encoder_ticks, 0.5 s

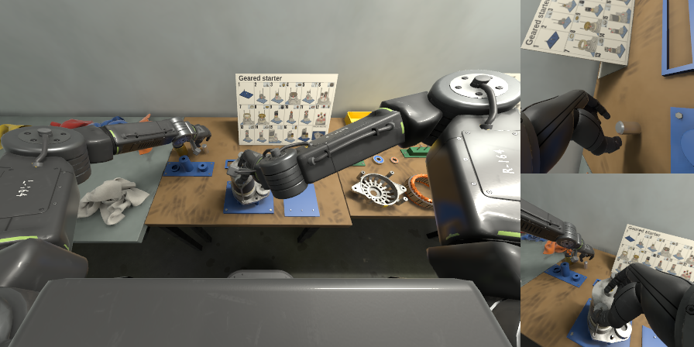R joints 96 25 -107 135 36 -71 134, 388 59 233, 0 50 -87, 100 1 0, 20, tips 12 17 104, 13 62 105, 5 37 62, -8 33 56, -18 33 50. L joints 82 38 -115 70 57 -23 16, 665 253 67, 23 29 -93, -79 62 0, 21, tips 13 -16 104, 13 -63 106, 5 -37 63, -8 -34 56, -18 -33 50. Torso joints 751. Base. Head 0 56. Camera 125 1 628, 56 0 -83, 0 -100 0
3144,2334,833,3589,2455,1246,3578,20,12,17,104,13,62,105,5,37,62,-8,33,56,-18,33,50,2978,2484,744,2848,2699,1781,2231,21,13,-16,104,13,-63,106,5,-37,63,-8,-34,56,-18,-33,50,751,0,0,2048,2048,2686

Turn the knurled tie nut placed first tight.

3212,2404,781,3468,2594,1591,3254,20,13,16,104,13,62,105,5,37,62,-8,33,56,-18,33,50,2977,2484,744,2847,2698,1782,2231,21,12,-16,104,13,-63,106,5,-37,63,-8,-34,56,-18,-33,50,751,0,0,2048,2049,2684
